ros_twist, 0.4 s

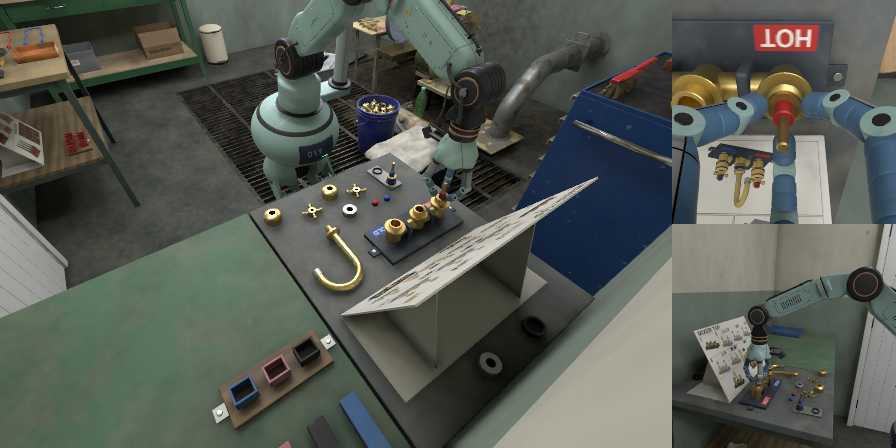R 581 31 94, 0 -2 -100, 51 86 -1, 28, tips 0 -22 147, 19 11 146, -19 11 147. Base. Camera 920 -522 600, -57 39 -72, 57 82 0

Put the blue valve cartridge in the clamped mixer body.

twist: {linear: {x: -0.067, y: 0.002, z: 0.142}, angular: {x: 0.00, y: 0.00, z: 0.00}}
gripper: {position: 0.028}
thumb: {thumb_x: 0.000, thumb_y: 0.000, thumb_z: 0.000}
index: {index_x: 0.000, index_y: 0.000, index_z: 0.000}
middle: {middle_x: 0.000, middle_y: 0.000, middle_z: 0.000}
cmd_vel: {linear: {x: 0.000, y: 0.000}, angular: {z: 0.000}}
